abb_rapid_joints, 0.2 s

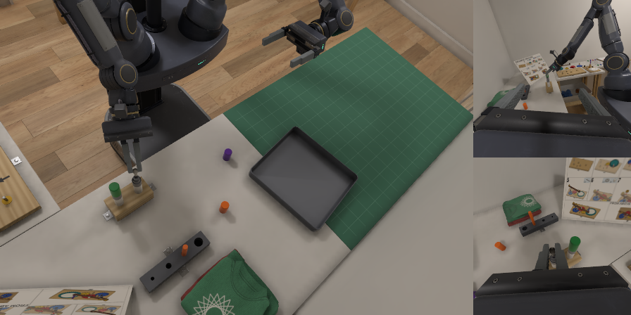R joints 48 9 29 130 42 -26 125, 461 -399 957, 72 -34 -61, -43 -90 0, 11. L joints 9 28 1 95 60 86 44, 457 78 1099, -10 -99 -11, -97 13 -22, 110. Torso joints 474. Base. Camera 816 -561 1726, -25 44 -86, 65 73 18
T_ROB_R: MoveAbsJ [47.8,8.5,29.0,129.5,42.4,-26.1,124.5], vmax, fine, tool0;
T_ROB_R: g_MoveTo 11.0;
T_ROB_L: MoveAbsJ [8.7,28.5,1.3,94.6,60.0,86.4,43.8], vmax, fine, tool0;
T_ROB_L: g_MoveTo 110.0;
Set_torso [474.0];
Set_base [0.0,0.0,0.0];

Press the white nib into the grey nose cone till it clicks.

T_ROB_R: MoveAbsJ [48.2,9.4,29.1,129.7,40.9,-26.8,125.6], vmax, fine, tool0;
T_ROB_R: g_MoveTo 0.0;
T_ROB_L: MoveAbsJ [8.7,28.5,1.3,94.7,60.0,86.4,43.8], vmax, fine, tool0;
